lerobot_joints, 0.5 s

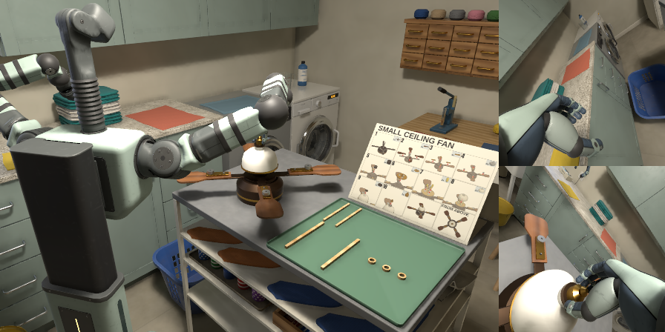R joints 152 62 35 90 56 -45 -112, 471 -356 228, 0 0 -100, 53 85 0, 33, tips 12 16 104, 18 62 106, 4 63 105, -11 63 102. L joints 170 62 44 123 79 -9 -28, 425 330 283, 0 0 -100, -99 -17 0, 48, tips 13 -9 104, 17 -70 106, 4 -70 105, -10 -71 103. Torso joints 726. Base. Camera -764 -667 712, 87 25 -42, 27 -96 -1
{"right_j1.pos": 152.2, "right_j2.pos": 62.4, "right_j3.pos": 35.0, "right_j4.pos": 90.2, "right_j5.pos": 56.3, "right_j6.pos": -45.3, "right_j7.pos": -111.7, "right_grip.pos": 41, "right_thumb_x.pos": 12.2, "right_thumb_y.pos": 16.5, "right_thumb_z.pos": 104.0, "right_index_x.pos": 17.7, "right_index_y.pos": 62.1, "right_index_z.pos": 105.5, "right_middle_x.pos": 3.5, "right_middle_y.pos": 62.7, "right_middle_z.pos": 105.3, "right_ring_x.pos": -10.6, "right_ring_y.pos": 62.5, "right_ring_z.pos": 102.2, "left_j1.pos": 170.0, "left_j2.pos": 61.8, "left_j3.pos": 43.6, "left_j4.pos": 122.8, "left_j5.pos": 78.7, "left_j6.pos": -8.8, "left_j7.pos": -28.4, "left_grip.pos": 60, "left_thumb_x.pos": 12.7, "left_thumb_y.pos": -9.1, "left_thumb_z.pos": 104.3, "left_index_x.pos": 17.3, "left_index_y.pos": -69.9, "left_index_z.pos": 105.6, "left_middle_x.pos": 3.5, "left_middle_y.pos": -69.5, "left_middle_z.pos": 105.2, "left_ring_x.pos": -10.5, "left_ring_y.pos": -70.6, "left_ring_z.pos": 102.6, "t1.pos": 725.6, "forward.pos": 0.0, "left.pos": 0.0, "turn_left.pos": 0.0}

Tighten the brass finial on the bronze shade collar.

{"right_j1.pos": 145.1, "right_j2.pos": 43.6, "right_j3.pos": 20.1, "right_j4.pos": 74.1, "right_j5.pos": 49.8, "right_j6.pos": -76.9, "right_j7.pos": -146.4, "right_grip.pos": 41, "right_thumb_x.pos": 12.0, "right_thumb_y.pos": 16.2, "right_thumb_z.pos": 103.7, "right_index_x.pos": 17.7, "right_index_y.pos": 62.0, "right_index_z.pos": 105.6, "right_middle_x.pos": 3.5, "right_middle_y.pos": 63.3, "right_middle_z.pos": 104.5, "right_ring_x.pos": -10.6, "right_ring_y.pos": 62.6, "right_ring_z.pos": 102.1, "left_j1.pos": 170.3, "left_j2.pos": 61.8, "left_j3.pos": 43.7, "left_j4.pos": 123.1, "left_j5.pos": 78.9, "left_j6.pos": -8.9, "left_j7.pos": -28.1, "left_grip.pos": 60, "left_thumb_x.pos": 12.6, "left_thumb_y.pos": -8.8, "left_thumb_z.pos": 104.1, "left_index_x.pos": 17.9, "left_index_y.pos": -70.3, "left_index_z.pos": 104.8, "left_middle_x.pos": 3.3, "left_middle_y.pos": -70.0, "left_middle_z.pos": 105.7, "left_ring_x.pos": -10.4, "left_ring_y.pos": -70.7, "left_ring_z.pos": 102.6, "t1.pos": 725.6, "forward.pos": -0.1, "left.pos": -0.1, "turn_left.pos": 0.0}
